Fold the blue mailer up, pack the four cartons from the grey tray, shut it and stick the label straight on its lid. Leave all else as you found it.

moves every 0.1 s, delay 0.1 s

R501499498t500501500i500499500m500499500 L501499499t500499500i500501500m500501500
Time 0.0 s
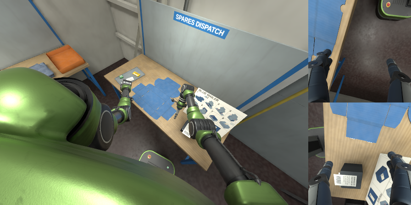C558 R554709353500600500545500590126t500425646i512574647m488574647e559628286 L434727380500600500455500411126t500575645i512426647m488426647e452645313 E527558

R514496507507496497500t500509500i500491500m500491500 L515491505502507500500t500491500i500509500m500509500
R536492520518490493500t500512500i500488500m500488500 L538479516506518501500t500488500i500512500m500512500
R557486531526482489500t500511500i500489500m500489500 L560467525509527502500t500489500i500511500m500511500
R570479534529475485500t500510499i500490499m500490499 L574460529511532502500t500489500i500511500m500511500
R575470530527467482500t500511500i500489500m500489500 L580457529511533501500t500489500i500511500m500511500
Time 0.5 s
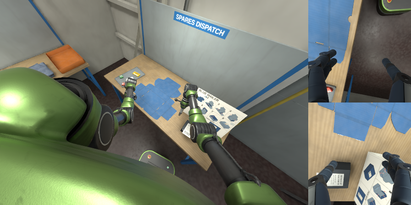C558 R566707360506598518533481592107t500437646i512561647m488561647e562632282 L445721386499600506439504421108t500563646i512438647m488438647e456647311 E527558

R576462524524461479500t500511500i500489500m500489500 L580456528511532501500t500489500i500511500m500511500
R574455517520456475500t500512500i500488500m500488500 L580456527512531500500t500489500i500511500m500511500
R573449511516453472500t500511500i500489500m500489500 L579455526513530499500t500489500i500511500m500511500
R572446507513452468500t500503500i500498500m500498500 L579455524515529498500t500499500i500501500m500501500
R571443505510453465500t500513499i500490500m500490500 L580455524516528498500t500491500i500507500m500507500
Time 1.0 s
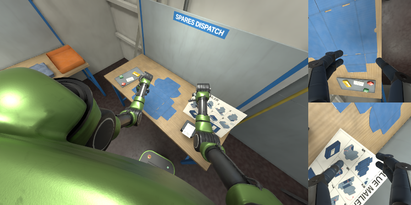C558 R594691371512584552473452583074t500454646i512545647m488545647e566640272 L476704398504598521412514455075t500547646i512455647m488455647e467647310 E527558

R569442506509455462500t500502500i500499500m500499500 L580456524517528498500t500497500i500504500m500504500
R568440508508458460500t500512499i500490499m500490499 L580456524518528497500
R554451508506467467500t500498500i500500499m500500499 L580456524519528496500t500493499i500506499m500506499
R534468504503480478500 L579456524520527496500t500484497i500512498m500512498
Ri500503500m500503500 L579456523521527495500t500495500i500504500m500504500
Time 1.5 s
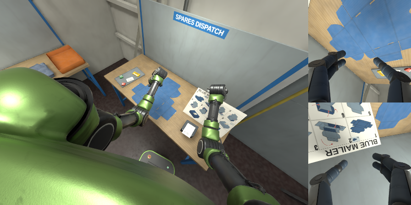C558 R619670375514571569416472546060t500461645i512539646m488539646e571644264 L508687409519590539403522495063t500540646i512460646m488460646e477645310 E527558

R504494500501497495500 L578455522522527495500t500505500i500496500m500496500
L563463517518522495500i500493501m500493501
L540476510
L518488504506506498500
hold
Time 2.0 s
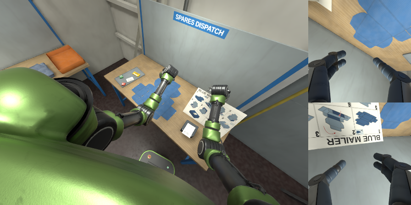C558 R622667375515570570412477541066t500458645i512541646m488541646e571645263 L533673417536578550407524529065t500541645i512459647m488459647e485642311 E527558

hold
hold
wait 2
R500498498 L499499498
L498499497
hold
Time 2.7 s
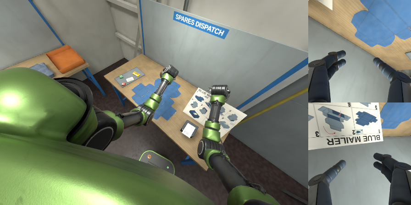C558 R622667375515570570412477541066t500458645i512541646m488541646e571645263 L534672417537577551408524530066t500542645i512459647m488459647e485642311 E527558

hold
hold
hold
hold
L500499499 B499504499
B499511496
